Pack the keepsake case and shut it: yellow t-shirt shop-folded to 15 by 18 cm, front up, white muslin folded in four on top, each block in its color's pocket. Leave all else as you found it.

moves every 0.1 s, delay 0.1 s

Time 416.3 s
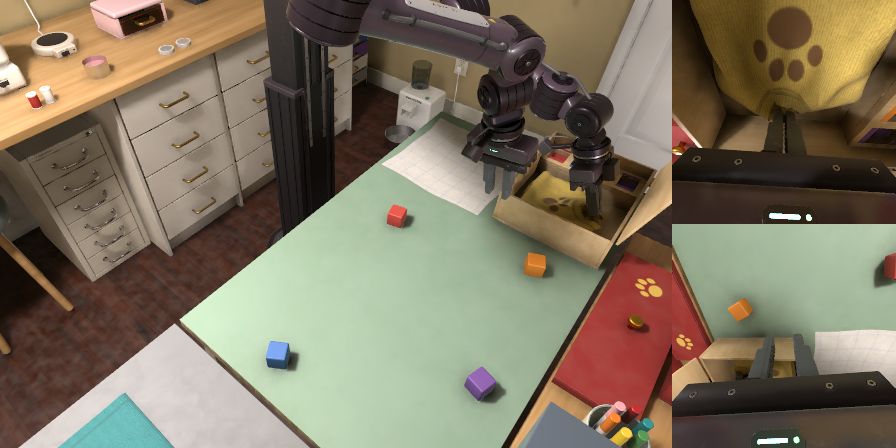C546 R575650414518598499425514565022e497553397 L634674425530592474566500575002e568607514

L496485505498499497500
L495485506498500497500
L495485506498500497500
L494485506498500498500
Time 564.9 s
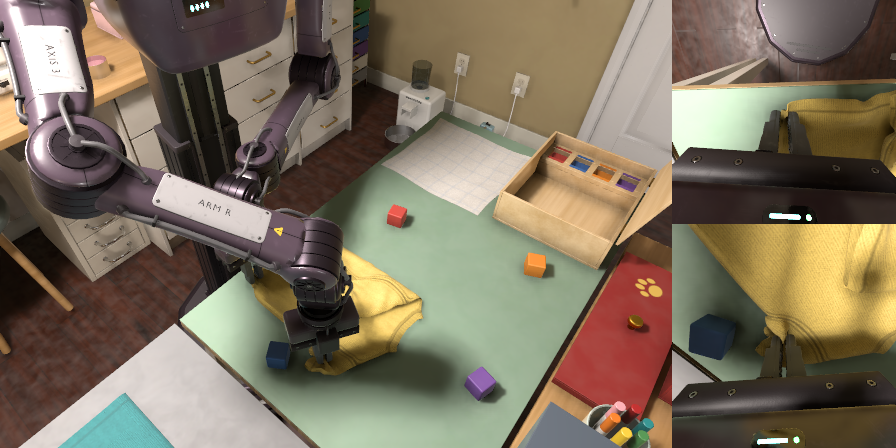C546 R492686349501600498595500530005e427580351 L458686393500600500574500567010e487623478

L501502503500500500495
L501502503500500500495
L500502502501500501503
L500502502501500500495
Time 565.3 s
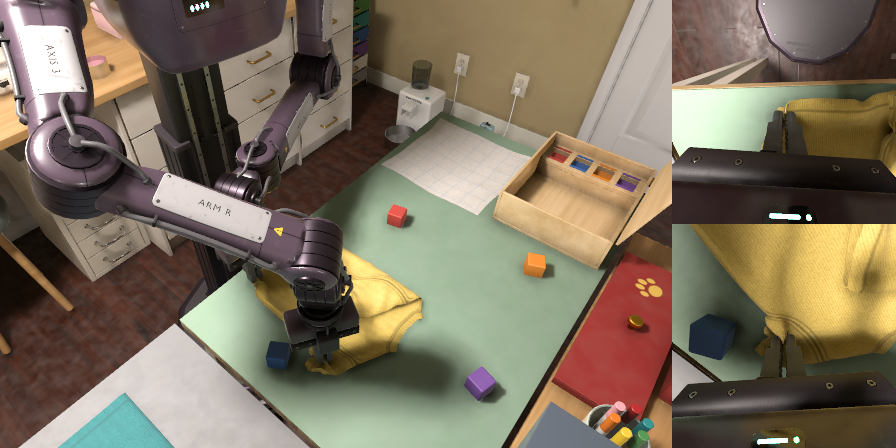C546 R492686349501600498595500530005e427580351 L458686393500600500574500567004e487623479

hold
L501502502500500500500
hold
hold
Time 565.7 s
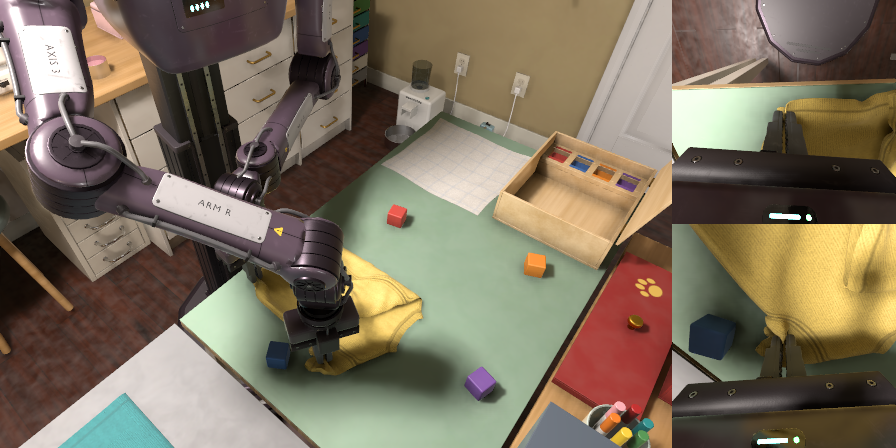C546 R492686349501600498595500530005e427580351 L458686393500600500574500567003e487623478

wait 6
R500498502499498501500 L500500502500500501500
R500494503499496501500 L500498502499499502500
R502488504499494501500 L501496503497499503500
R502484504499492501500 L501494504496500503500
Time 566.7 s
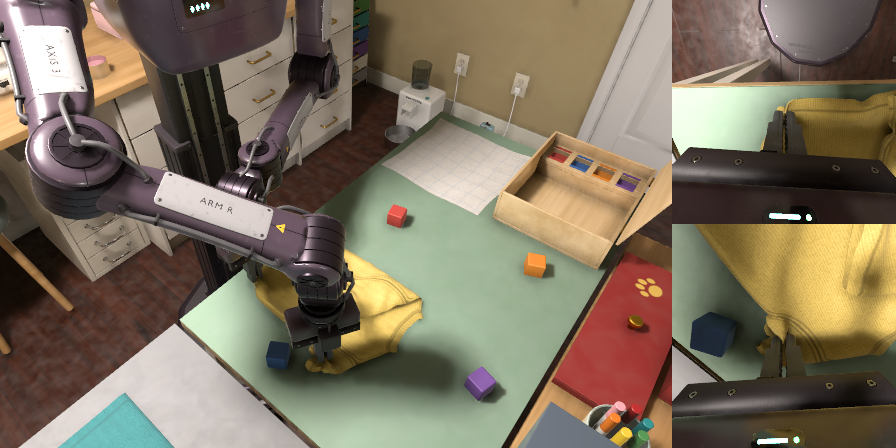C546 R493684350500600498594501534004e428580350 L458685393498600499573502568003e487623479

R503484506498491501500 L501492503496500504500
R504485506498491502500 L501493503496499504500
R506486508498490502500 L502494503496499504500
R507487509498490501500 L502494504496499504500
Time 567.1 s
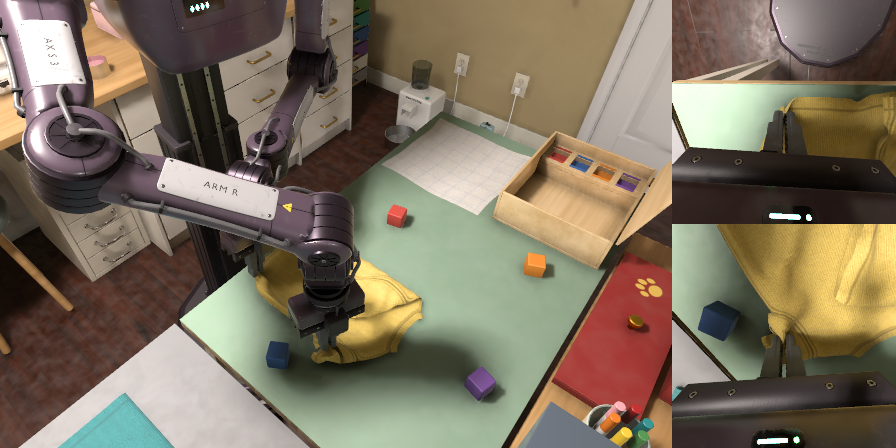C546 R494677352498600495589504546004e429576349 L458682394492599493572511568003e485623485

R509487511498490501500 L503494504496499504500
R510488513498490502500 L504494505496499504500
R511490514498490501500e516493505 L504496506496499504500
R511493514498490501500e516494506 L504497506496499504500e494499512
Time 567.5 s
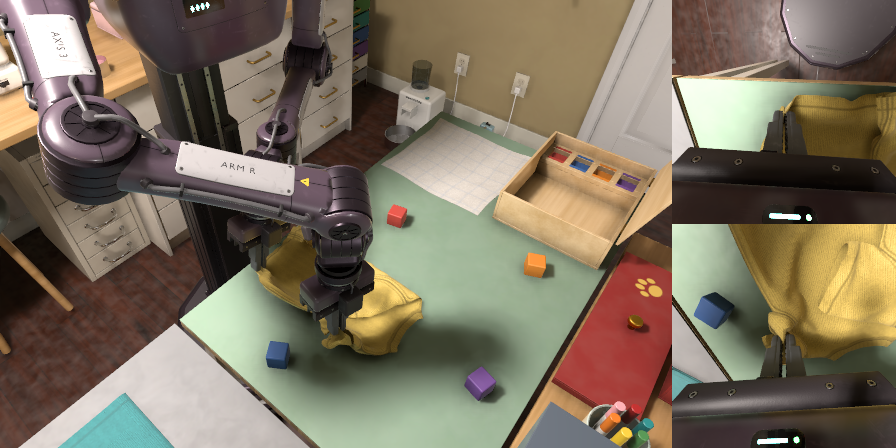C546 R499672356497600492580507559004e433574350 L460680396486598487570519568003e483622492

R512497514498490501500e516497508 L504498506496499504500e493498511
R513500514498490501500 L504499505496499504500e489496512
R512501515498490500500 L503500505496499504500
R511502515498490500500 L504500506496499504500
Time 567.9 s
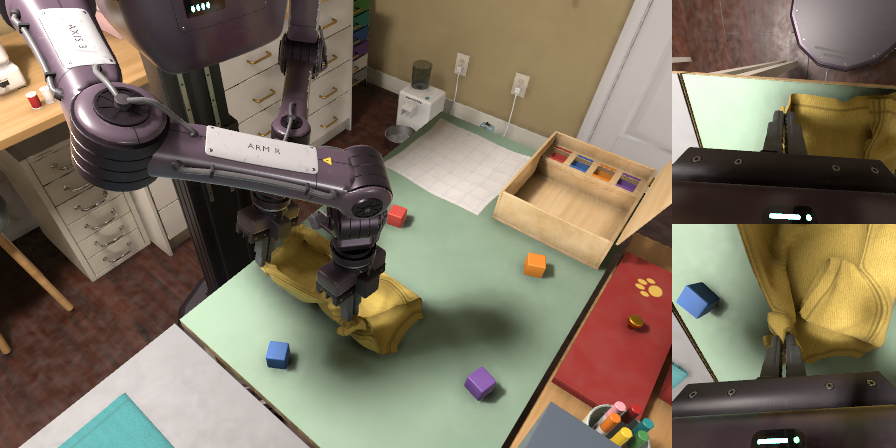C546 R504671362497599489570510570004e440572353 L462679398480596481568528568003e479621498

R510503514498491500500 L504500506495499504500
R510503513498491500500 L503501505495499504500
R509505512498490500500 L502501504496499503500
R508507510498490500500 L502502504496499503500
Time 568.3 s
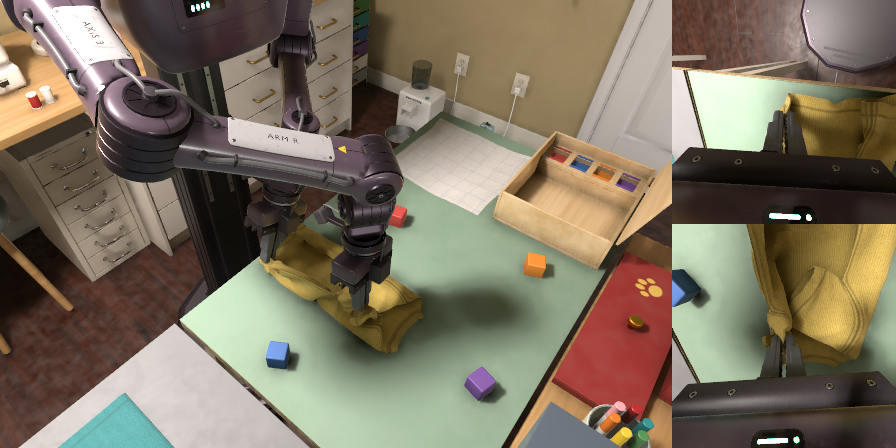C546 R509673368499599486560512579004e446573358 L464680400475593474565536567003e473619503

R507509508498491500500 L502503503496499504500
R507511508498491500500 L502504503496499504500
R505512507498492500500 L501504503497499503500
R503511506498492500500 L501504502497499503500
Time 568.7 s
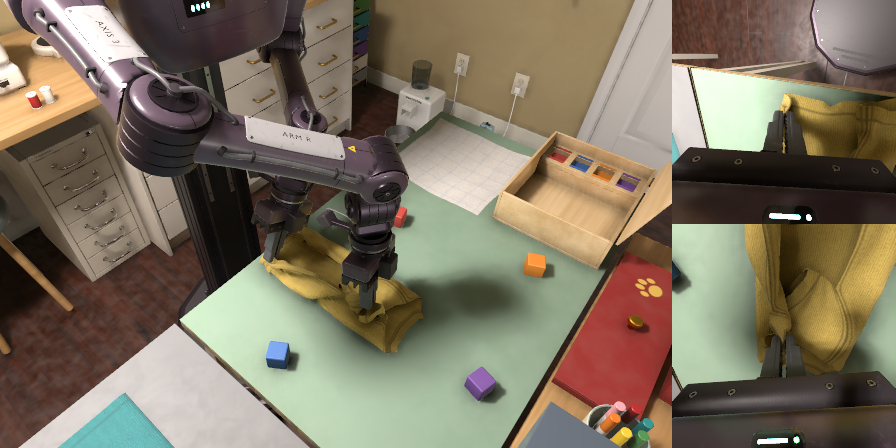C546 R513678371501598483548515587004e450574362 L465681401470590468562543566003e467617505

R501510504498493500500 L500504502497499503500
R501509502498494499500 L499503502497500502500
R500507501499495499500 L499502501498500502500
R500505501499496500500 L500502500498500501500
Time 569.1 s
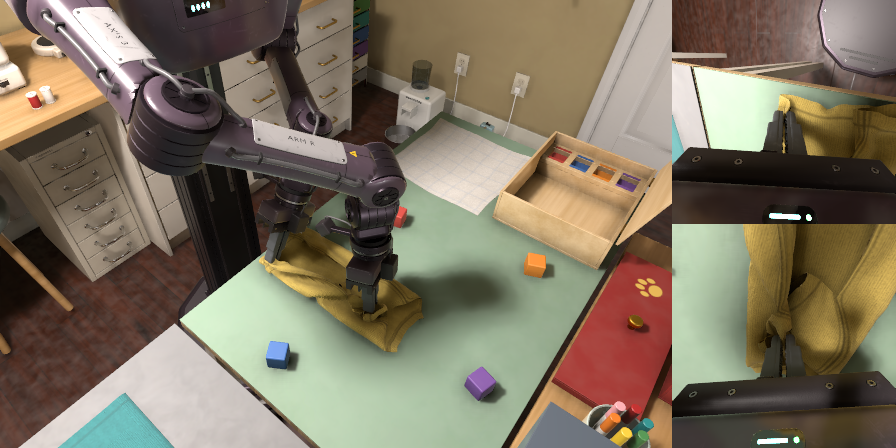C546 R514682373503598480539517590004e451576365 L465683402467587465560549564003e463615505

hold
R499501501500499500500
hold
hold
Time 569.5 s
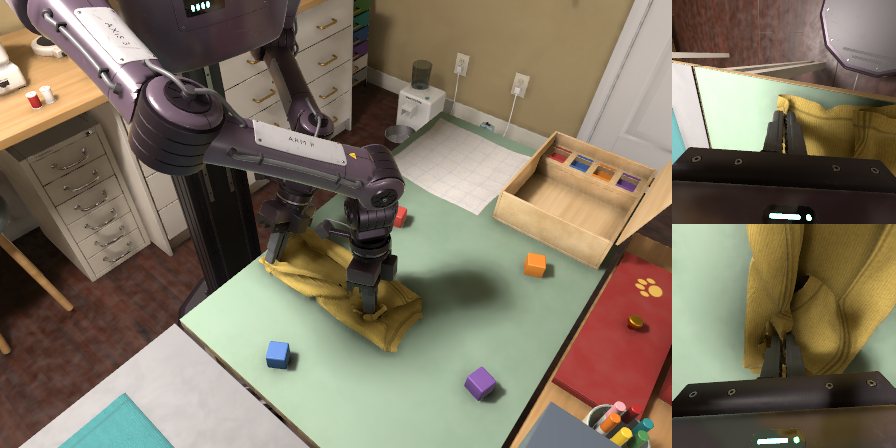C546 R513683373503598480536518591004e452577365 L465683402466587463559550563003e463615505

hold
L499500501
hold
L498500500
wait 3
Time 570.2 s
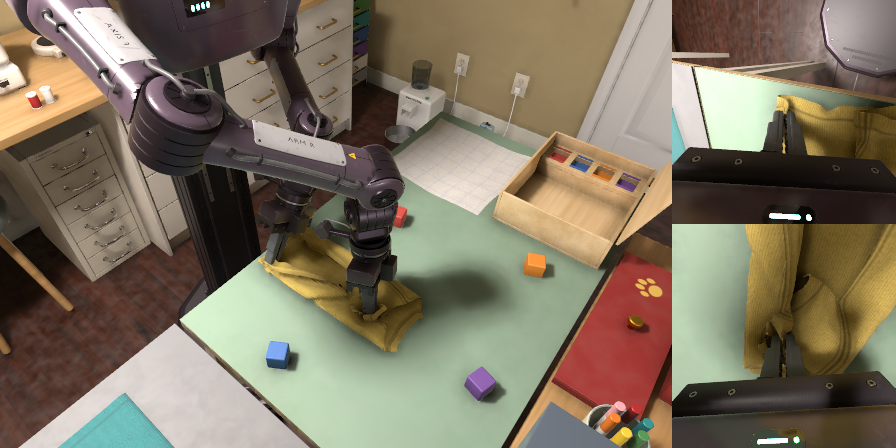C546 R513683373503598480536518591004e452577365 L465683401466587463559550563003e463615505

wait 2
R496500498500500501500 L498500500
R493499495501500501500 L497500499
R492499493501500501500 L497500498
R492499493 L497500497
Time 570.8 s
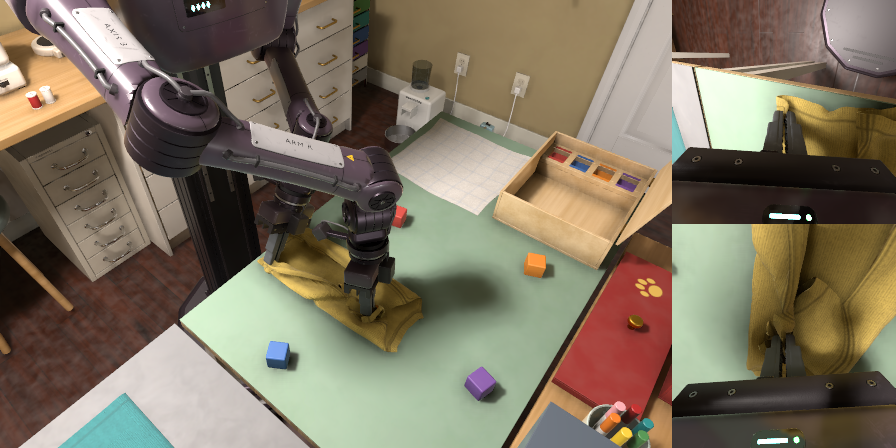C546 R512683371502598481536517592004e451577364 L465683401466587463559550563003e463615505

R494498496
R497498498500500500510 L499500500500499501511
hold
L499499501500500500500
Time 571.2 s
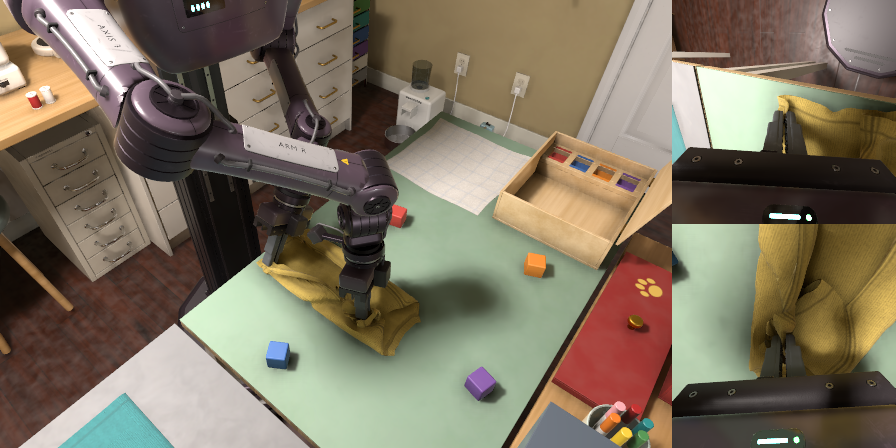C546 R510683369502598481536517592004e449576362 L464683400466587463558550564003e463616504

L499499501
hold
hold
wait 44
R499500501500500500508 L499500501501500499506
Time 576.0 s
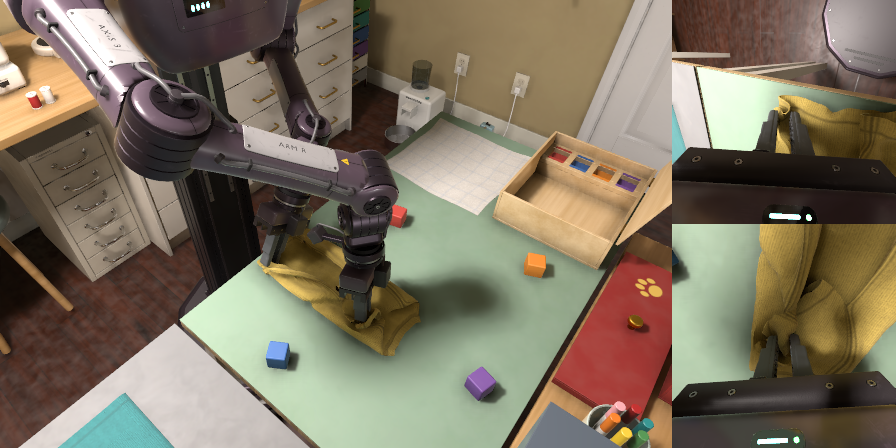C546 R510683369502598481536517592014e449576362 L464683400466587463559550564014e463615504

R500499504502500499500 L501499502504500496500
R501499506505499498516 L503498504508500492512
R502499507506499498500e496496495 L504497505511500490500
R502499509506500498512 L504497506512500490514
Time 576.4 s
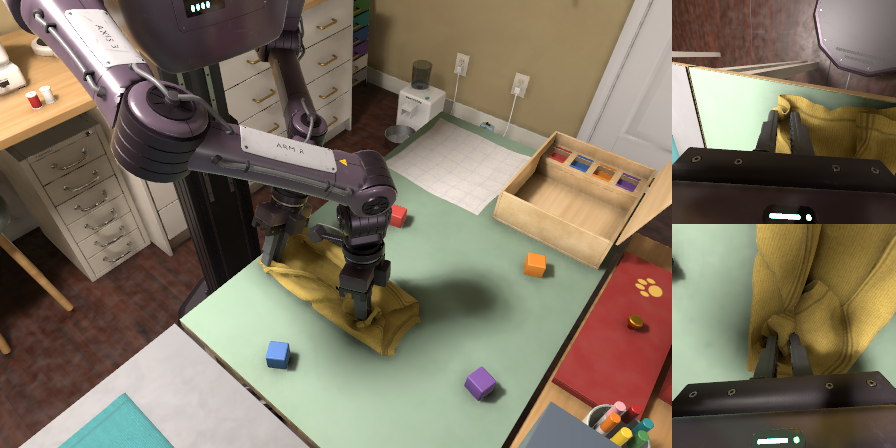C546 R510683371503599484536514592020e448576361 L465683401472591469561542567014e468617505

R503499511505500498500 L505497507511500490500
R503500512504499498500 L505498508510500491500
R503500512504499498500 L506499508509500492500
R503499513503500499500 L506499508509500492500
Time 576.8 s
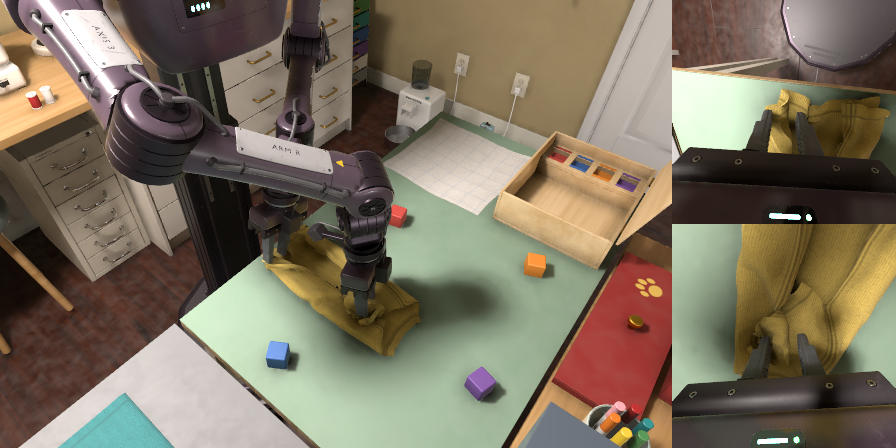C546 R512683375506599492536505593032e447576360 L467682404486598485566521572028e482621502

R503498514503500499500 L506497508508500493500
R503497514 L506495508507500494500
R503494512 L506492508505500495500
R503490512 L506490509504501496500
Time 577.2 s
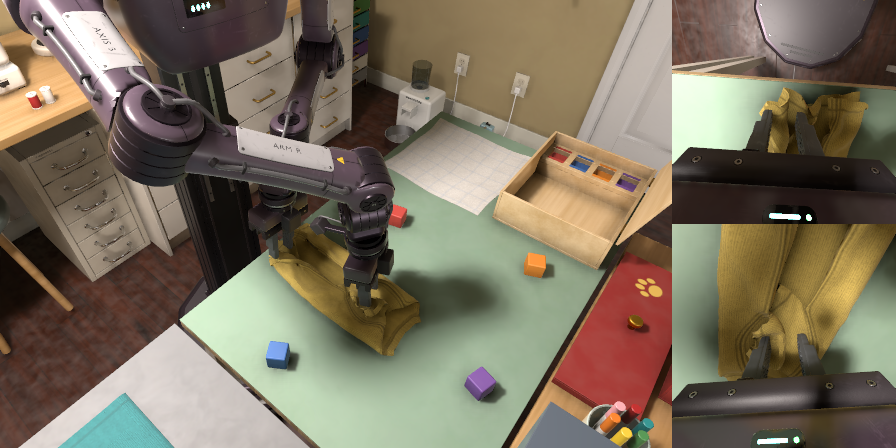C546 R514682380508600496536501593032e447577361 L470681407497600497567505574028e489622498

R500488507501498500500 L506491508502503498500
R497489503501496500500 L505493507501505500500
R495487501500494500500 L506493507500508500500
R493485500500493500500 L507492508500510500503
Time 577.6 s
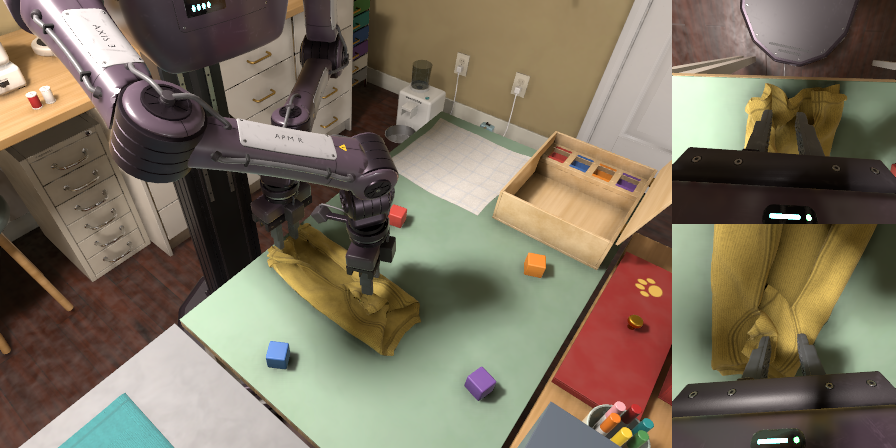C546 R514678383508600497533500595032e447575360 L473677410500600500570500571028e491622499

R491484501500492501500 L509491510500512500500
R490484501500491501500 L509491511500513500500
R490486501500490501500e496488492 L509492511500513499500
R488489501500490501500e496490493 L508492509500514499500
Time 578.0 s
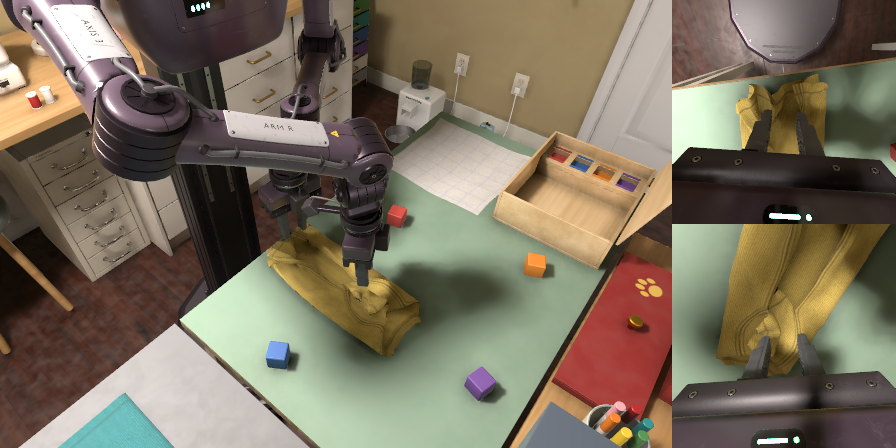C546 R511671384508600498521500598032e445571356 L477674414499600500582500557031e489621504

R486493500500490501500e493492492 L506494508500514500500
R483495499500490501500e490493491 L505496506500513500500
R478496498500489501500e488493490 L503498504500512500500
R475496498500488501500 L502499503500512500503
